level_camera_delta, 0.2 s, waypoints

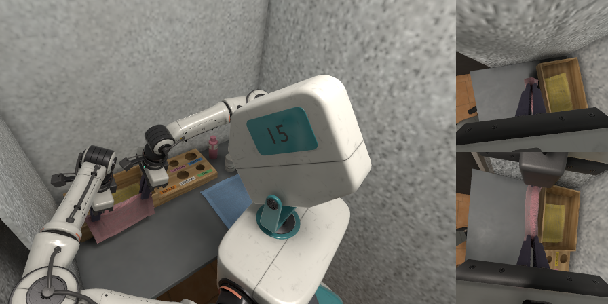R -246 676 549, -33 94 7, -50 -24 83, 7. L -370 675 462, -33 94 6, -51 -23 83, 4. Base. Camera 1666, 3 66 75, 100 -4 0

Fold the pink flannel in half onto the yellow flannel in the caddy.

R489490523504501503499 L488490522505502503496 B500500500
